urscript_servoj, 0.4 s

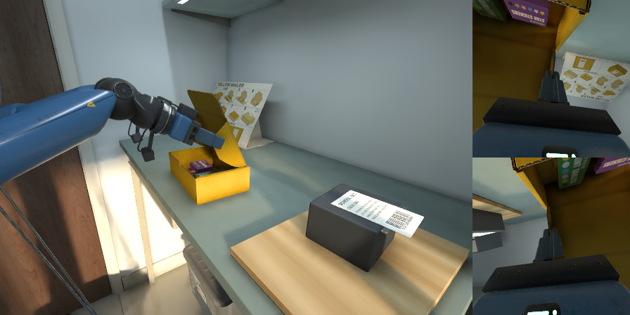R joints -24 -11 119 -30 -53 35, 533 -109 148, 88 -4 -47, 6 100 2, 2. L joints -26 -10 118 -31 -53 35, 535 96 148, 88 3 -47, -4 100 -2, 2. Torso joints 802. Base. Camera 299 -582 298, 49 80 -34, 86 -52 1
servoj([-0.4260, -0.1896, 2.0702, -0.5273, -0.9261, 0.6026]) # right
rq_move(249) # right
servoj([-0.4546, -0.1760, 2.0544, -0.5429, -0.9240, 0.6142]) # left
rq_move(249) # left
set_torso([0.802])
set_base([0.000, 0.000, 0.0000])

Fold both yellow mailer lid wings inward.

servoj([-0.4955, -0.3046, 1.8975, -1.1444, -0.5907, 1.2292]) # right
rq_move(255) # right
servoj([-0.5242, -0.2883, 1.8794, -1.1597, -0.5964, 1.2525]) # left
rq_move(255) # left
set_base([0.000, 0.000, 0.0001])
